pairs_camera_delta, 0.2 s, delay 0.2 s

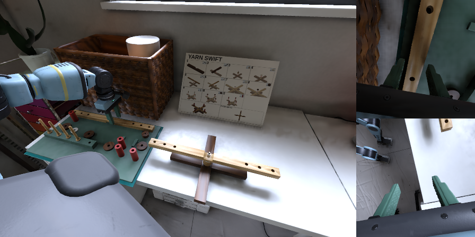R 418 186 288, -34 63 69, 28 -63 72, 62. L -299 -1 711, 0 75 66, -28 64 -72, 43. Base. Head 39 41. Camera 510, 0 -75 -66

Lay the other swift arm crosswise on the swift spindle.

R: position x=+0 y=+0 z=+0 | L: position x=+0 y=+10 z=+8 rotation rx=+0.1 ry=+0.0 rz=-0.1 | base forward=+0 left=+0 turn_left=+0.0
